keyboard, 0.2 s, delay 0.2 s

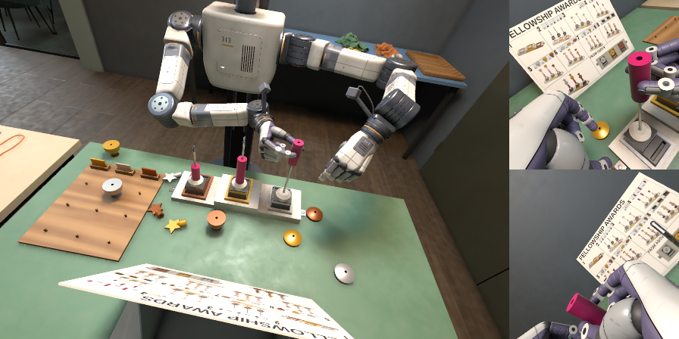R 151 393 487, 79 -6 -61, -61 1 -79, 11, tips 15 28 124, 15 63 125, 7 45 63, -10 43 55, -22 42 51. L 245 441 471, -28 94 20, 53 -2 85, 23, tips 15 -21 124, 15 -74 125, 6 -44 74, -10 -40 66, -21 -39 59. Base. Camera 1417, 8 69 72, 99 -12 0

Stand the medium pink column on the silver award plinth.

R> f34 x11
